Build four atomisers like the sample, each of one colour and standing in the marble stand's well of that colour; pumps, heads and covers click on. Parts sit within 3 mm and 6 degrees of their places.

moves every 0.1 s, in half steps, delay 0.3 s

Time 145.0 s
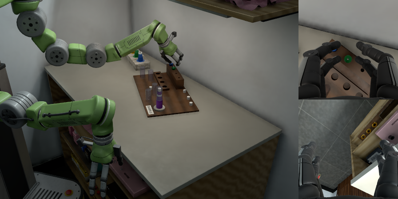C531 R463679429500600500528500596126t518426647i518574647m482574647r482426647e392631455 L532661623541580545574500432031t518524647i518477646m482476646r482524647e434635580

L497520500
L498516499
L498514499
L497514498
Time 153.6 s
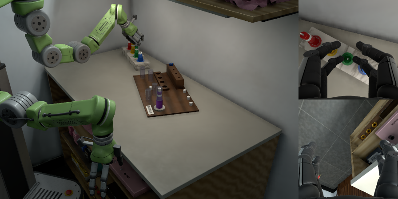C531 R463679429500600500528500596126t518426647i518574647m482574647r482426647e392631455 L480655683541580544573500432031t518523646i518477647m482485647r482515647e408641605

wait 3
L497506498
L497516498
L496526499
L496532499m500499500
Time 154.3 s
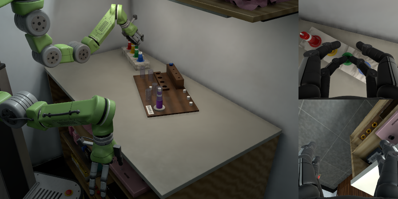C531 R463679429500600500528500596126t518426647i518574647m482574647r482426647e392631455 L480656683541580544573500432031t518523646i518477647m482491647r482510647e408642605

L498540499r500499500
L500548500m500498501r500499501
L500548500m500498502r500499502
L499540502m500498503r500499503
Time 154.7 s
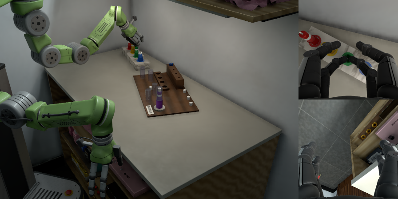C531 R463679428500600500528500596126t518426647i518574647m482574647r482426647e392631455 L479657682542579545573500432031t518523646i518477647m482491646r482510646e407643604

L500514503m500500503r500500503
L500490503
L500486503
L499486502m500501498r500503498
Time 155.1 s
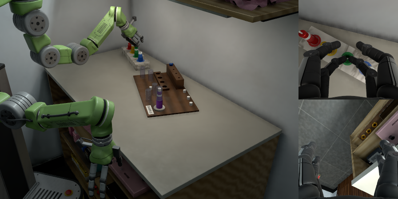C531 R463679428500600500528500596126t518426647i518574647m482574647r482426647e393631455 L479657682542578546573500432031t518523646i518477647m482489647r482508647e407643604

Lm500501498r500501498
hold
hold
hold
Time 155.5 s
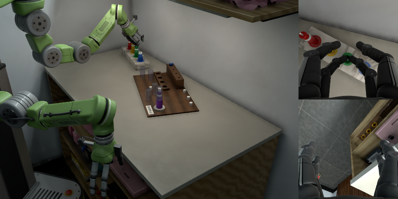C531 R464679429500600500528500596126t518426647i518574647m482574647r482426647e392631455 L480655683541580544573500432031t518523646i518477647m482491647r482510647e408641605

L502482497m500486500r500514500
L510464490500502500500
L533460465r500511500
L557474442500504500500
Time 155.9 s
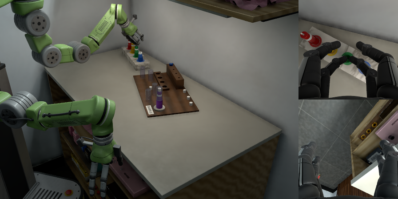C531 R463679428500600500528500596126t518426647i518574647m482574647r482426647e392631455 L480655682541580544573500432031t518523646i518477647m482490647r482510647e408641605

L572488428500504500500
L576498426500504500500
L575504428500504500500
L573506427500506500500
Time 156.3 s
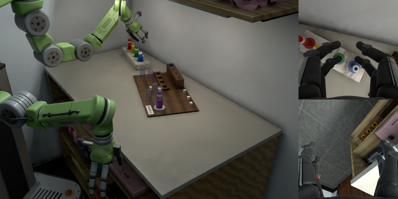C531 R463679429500600500528500596126t518426647i518574647m482574647r482426647e392631455 L488649674542580543572500431031t518523646i518477647m482477647r482523647e412638604

L571510426500506500500
L573510427
L572516429500504500500
L572520429500506497500
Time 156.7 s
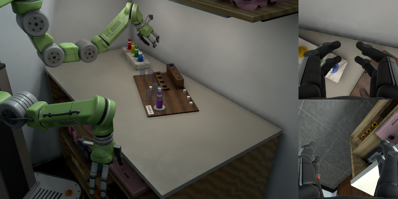C531 R464679429500600500528500596126t518426647i518574647m482574647r482426647e392631455 L504650660543580542570500428031t518523646i518477647m482477647r482523647e419637598

L571526430500506497500
L567530435
L550530448500504500500
L533530465
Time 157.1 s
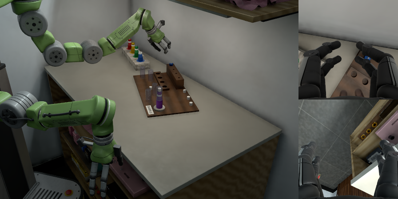C531 R464679429500600500528500596126t518426647i518574647m482574647r482426647e392631455 L519654645544580541568500426031t518523646i518477647m482477647r482523647e426636592

L513518482
hold
hold
L497498500
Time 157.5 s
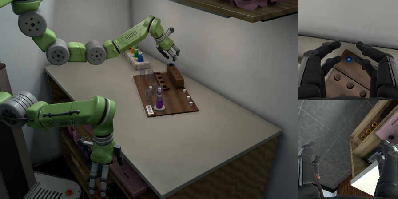C531 R464679428500600500528500596126t518426647i518574647m482574647r482426647e392631455 L530661636544580540566500425031t518523646i518477647m482477647r482523647e432635587

hold
L498508499
L496516499
L496520499
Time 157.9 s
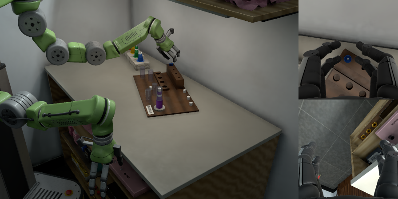C531 R463679429500600500528500596126t518426647i518574647m482574647r482426647e392631455 L530661636545580540566500425031t518523646i518477647m482477647r482523647e432636587

L496516499
L498514499
L498514499
hold
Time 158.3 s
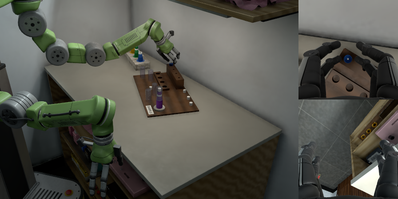C531 R463679429500600500528500596126t518426647i518574647m482574647r482426647e392631455 L529664636545580540566500425031t518523646i518477647m482477647r482523647e431637587

hold
hold
hold
Lt500495500i500506500m500505500r500495500
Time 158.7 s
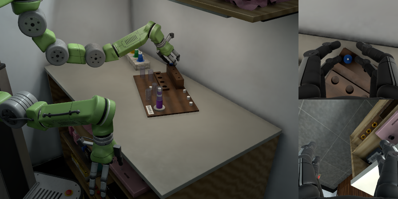C531 R463679429500600500528500596126t518426647i518574647m482574647r482426647e392631455 L530667636545580540566500425031t518523646i518477647m482477647r482523647e431638587

hold
Lt500495500i500506500m500505500r500495500
Lt500495500i500505500m500505500r500495500
Lt500499500i500503499m500503499r500497499
Lt500495498i500508497m500508497r500492497
Lt500492497i500513495m500514495r500486495
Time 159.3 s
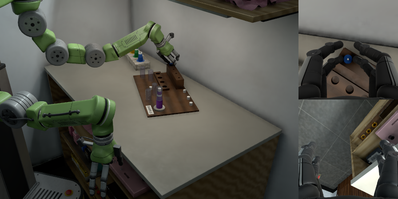C531 R463679429500600500528500596126t518426647i518574647m482574647r482426647e392631455 L530667636545580540566500425019t518518646i518482647m482482647r482518647e431638587

Lt500490496i500515494m500516494r500484494
Li500510496r500484494
Lt500497499
L497488498t500504501i500495502m500506498r500494498
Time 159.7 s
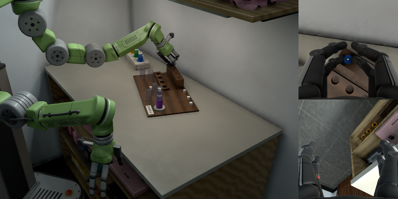C531 R463679429500600500528500596126t518426647i518574647m482574647r482426647e392631455 L530667636545580540566500425000t518509644i518495643m482484646r482516646e431638587

L497468498t500506502i500492503m500503499r500497499
L498440499
L497412500t500499500i500501500m500510497r500491497
L483408507t500493498i500510496m500516494r500484494
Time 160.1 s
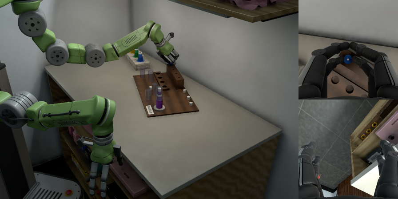C531 R464679429500600500528500596126t518426647i518574647m482574647r482426647e392631455 L529666636545580540566500425000t518511644i518494643m482484646r482516646e431638587

L456418523t500493497i500511495
L431442537500500500500
L418458549t500505503i500490505m500501501r500499501
L412472553i500489505m500502501
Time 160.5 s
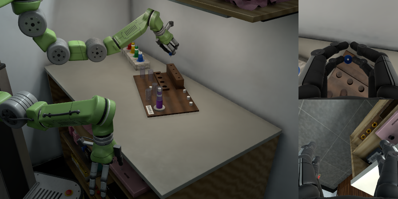C531 R464679428500600500528500596126t518426647i518574647m482574647r482426647e392631455 L528650637545580540566500425000t518509644i518495643m482484646r482516646e433632588

L410480553r500498501
L408486552t500502501r500496499
L408490552m500504499
L410496553
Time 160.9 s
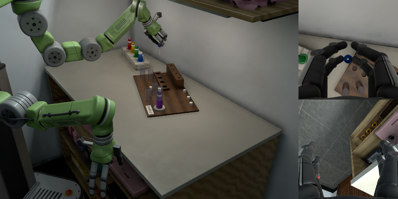C531 R463679429500600500528500596126t518426647i518574647m482574647r482426647e392631455 L511642646546580540566500425009t518513646i518488646m482483648r482517647e425633592

L410502553m500505498r500495498
L420512546
L442520532m500506498r500495498
L467520518m500506498r500494498
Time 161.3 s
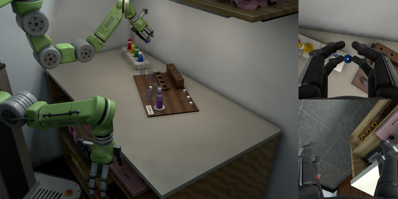C531 R463679429500600500528500596126t518426647i518574647m482574647r482426647e392631455 L491641659546580540566500425012t518514647i518486647m482483648r482516647e413637597

L485510507m500507498
Lm500507497
Lr500493498
Lm500508497
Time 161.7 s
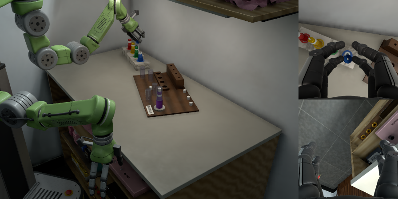C531 R463679429500600500528500596126t518426647i518574647m482574647r482426647e392631455 L483644663546580540566500425013t518514647i518486647m482483647r482516647e408640598

hold
Lr500492498
L503498502m500508497r500492497
L513500512m500509497
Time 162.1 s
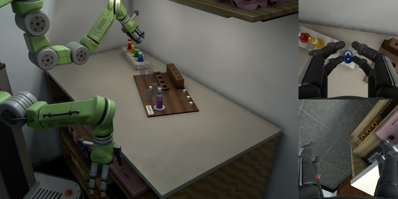C531 R463679429500600500528500596126t518426647i518574647m482574647r482426647e392631455 L483644663545580540566500425013t518514647i518486647m482484647r482516647e408640598

L517502515r500491497
L512504511
L502506504m500510497r500491497
L497512500r500490497
L497524498
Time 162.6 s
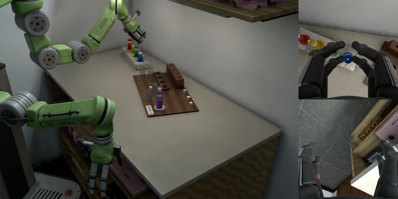C531 R463679429500600500528500596126t518426647i518574647m482574647r482426647e392631455 L485645665545580540566500425013t518514647i518486647m482484647r482516647e410639599

L498536499
L498544499m500511496r500490496
L498546499r500489496
L497538498
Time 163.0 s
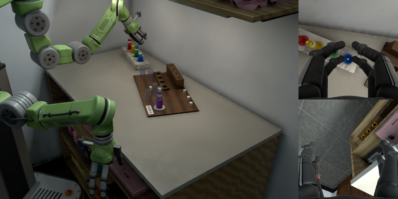C531 R463679429500600500528500596126t518426647i518574647m482574647r482426647e392631455 L486648666545580540566500425013t518514647i518486647m482484647r482516647e409640599

L497528498m500512496
L497514498r500489496
hold
Lr500488496
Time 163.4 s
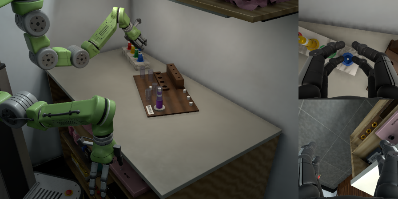C531 R464679429500600500528500596126t518426647i518574647m482574647r482426647e392631455 L486658666545580540566500425013t518514647i518486647m482484647r482516647e407646597

Lm500513495r500488495
hold
Lt500506500i500495500m500508496r500493496
Lt500509500i500491500m500503496r500498496
Lm500501497r500499497
Lm500500497r500500498
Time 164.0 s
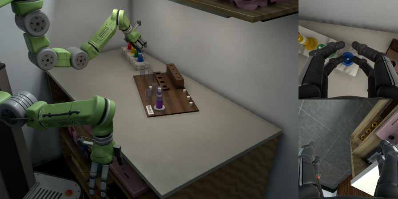C531 R463679429500600500528500596126t518426647i518574647m482574647r482426647e392631455 L486659666545580540566500425013t518514647i518486647m482484647r482516647e407646597

Lm500499499r500501499
Lm500498500r500502500
Lm500497501r500503501
Lm500496502r500504502
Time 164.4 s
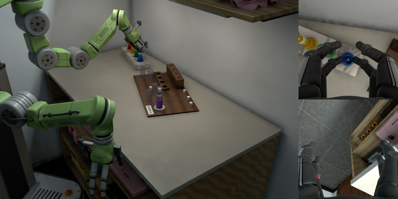C531 R463679429500600500528500596126t518426647i518574647m482574647r482426647e392631455 L486659666545580540566500425029t518523647i518477647m482483644r482517644e407646597

Lm500495502r500504502
hold
Lr500502501
L497490500
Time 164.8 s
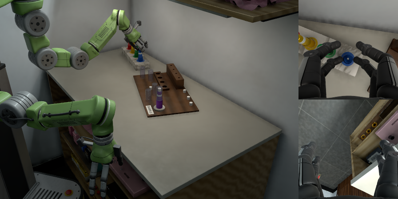C531 R463679429500600500528500596126t518426647i518574647m482574647r482426647e392631455 L486659666545580540566500425030t518523647i518477647m482480645r482520645e407646597

L497476498
L497472498
L497482498
hold
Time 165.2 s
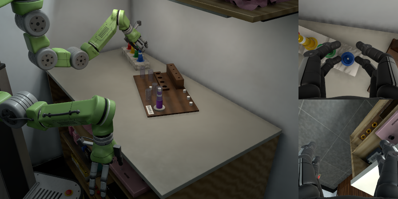C531 R463679429500600500528500596126t518426647i518574647m482574647r482426647e392631455 L486658666545580540566500425030t518523647i518477647m482477646r482523647e407645597

hold
Lm500509501r500491500
Lm500513501r500486500
Lm500512500
hold
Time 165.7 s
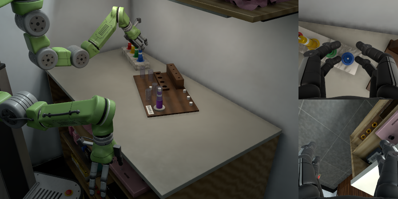C531 R463679429500600500528500596126t518426647i518574647m482574647r482426647e392631455 L486655666545580540566500425030t518523647i518477647m482477646r482523647e407644597

hold
hold
Lm500501500
hold
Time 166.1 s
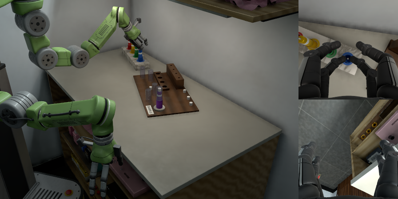C531 R463679429500600500528500596126t518426647i518574647m482574647r482426647e392631455 L486655666545580540566500425030t518523647i518477647m482489647r482511647e407644597

hold
L498506499
L498516499
L498524499
L497532498
L498540499r500501500
L500546500
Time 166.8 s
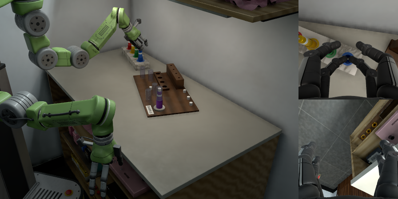C531 R463679429500600500528500596126t518426647i518574647m482574647r482426647e392631455 L486657666545580540566500425030t518523647i518477647m482490647r482509647e407645597

L502548501r500501501
L502542501m500500502r500501503
L502516501m500500503
L500490503
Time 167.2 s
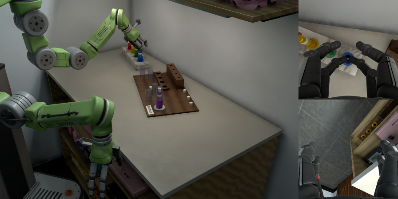C531 R463679428500600500528500596126t518426647i518574647m482574647r482426647e392631455 L486657666546578541566501425030t518523647i518477647m482490646r482510646e407646597

L500486503
Lm500499499r500500499
L494490498m500500498
hold
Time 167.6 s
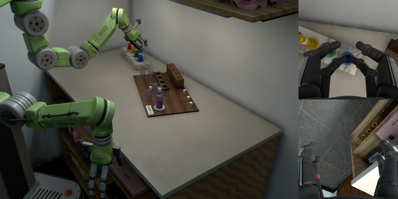C531 R463679428500600500528500596126t518426647i518574647m482574647r482426647e393631455 L486657666545580540566500425030t518523647i518477647m482491648r482510648e407645597

L497492498
L503480492
L513466482
L532466452500498500500
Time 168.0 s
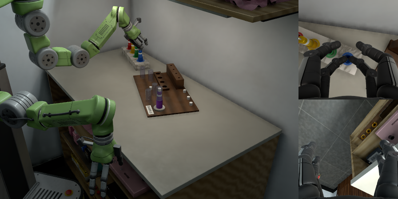C531 R463679428500600500528500596126t518426647i518574647m482574647r482426647e392631455 L486655666545580540566500425030t518523647i518477647m482490647r482510647e408644597

L551476423500494500500
L562488404500492500500
L564496401500492500500
L563502403500494500500
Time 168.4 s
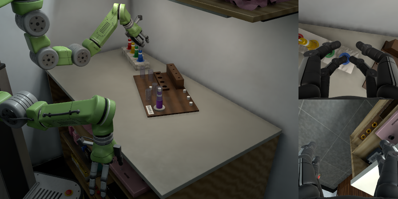C531 R463679429500600500528500596126t518426647i518574647m482574647r482426647e392631455 L489650662545580540566500425030t518523647i518477647m482490646r482510647e410642597

L564504405500494500500
L563506407500494500500
L564508405501494498500
L564510405500494497500
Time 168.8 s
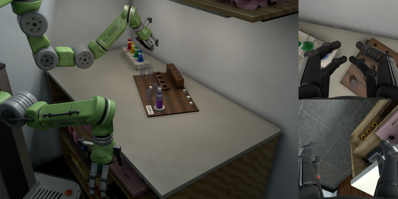C531 R464679428500600500528500596126t518426647i518574647m482574647r482426647e392631455 L502649642543580542570500429030t518523647i518477647m482490646r482510647e417641588

L564510405498494499500
L562512404500494500500
L562514404500494500500
L561516406500494497500
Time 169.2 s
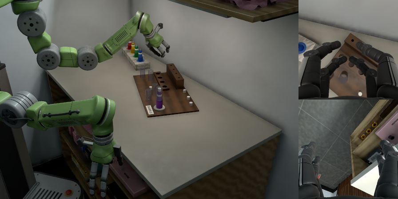C531 R463679429500600500528500596126t518426647i518574647m482574647r482426647e392631455 L516651623541580545574500432030t518523647i518477647m482490646r482510647e425639580

L563518407500494497500
L563524407500494500500
L559526412500494500500
L545530431498496499500
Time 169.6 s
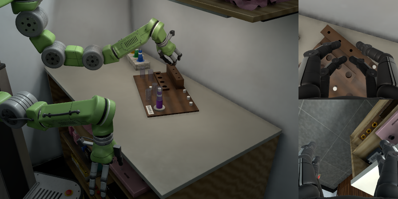C531 R464679428500600500528500596126t518426647i518574647m482574647r482426647e392631455 L529654604538580547577500436030t518523647i518477647m482490646r482510647e434634571

L528528454500498497500
L511518478
L500506493498500499500
L497500500
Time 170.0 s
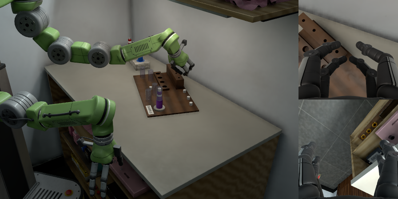C531 R464679428500600500528500596126t518426647i518574647m482574647r482426647e392631455 L541660587536580548580501440030t518523647i518477647m482490646r482510647e443627562

hold
hold
hold
hold
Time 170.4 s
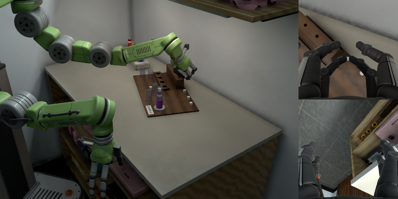C531 R463679428500600500528500596126t518426647i518574647m482574647r482426647e392631455 L543663584536580548580500440030t518523647i518477647m482490646r482510647e445626561

L496496502
hold
hold
L497500500
hold
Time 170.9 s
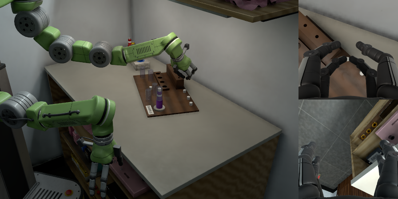C531 R463679428500600500528500596126t518426647i518574647m482574647r482426647e392631455 L543663584536580548580500440030t518523647i518477647m482490646r482510647e445626561

hold
Lt500521500i500482500m500489500r500511500
Lt500536500i500475502
Lt500528501i500475501
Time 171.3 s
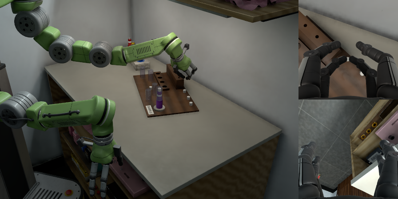C531 R463679428500600500528500596126t518426647i518574647m482574647r482426647e392631455 L543663584536580548580500440030t518523647i518477647m482490646r482510647e445626561

Lt500525498i500475498
Lt500526493i500475496m500498500r500502500
Lt500524493i500475494
Lt500519494i500475492
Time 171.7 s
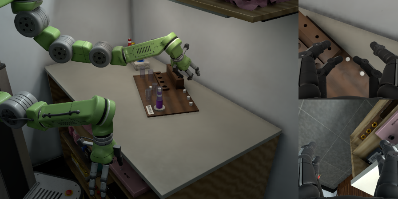C531 R463679428500600500528500596126t518426647i518574647m482574647r482426647e392631455 L543663584536580548580500440087t518555648i518452649m482480646r482520647e445626561

Lt500512495i500480492
Lt500511495i500485494
Lt500510495i500489495
Lt500508496i500491496
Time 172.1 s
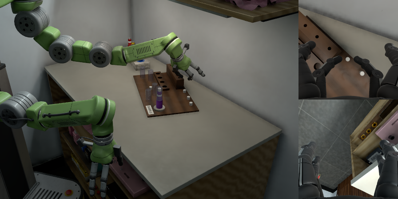C531 R463679428500600500528500596126t518426647i518574647m482574647r482426647e392631455 L543663584536580548580500440126t518585640i518419640m482479646r482521647e445626561

Lt500508495i500492496
Lt500502499i500498499
L497506500t500502499i500498499
L497520500t500501499i500498499
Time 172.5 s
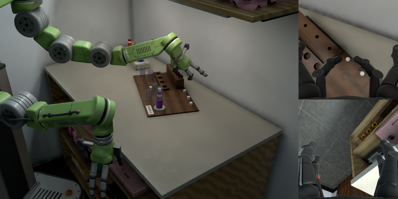C531 R463679428500600500528500596126t518426647i518574647m482574647r482426647e392631455 L543663584536580548580500440126t518595634i518407635m482479646r482521647e445626561

L497540500t500502498
L498554499t500502498i500497498
L497562498t500501500i500497498
L497560500t500499501
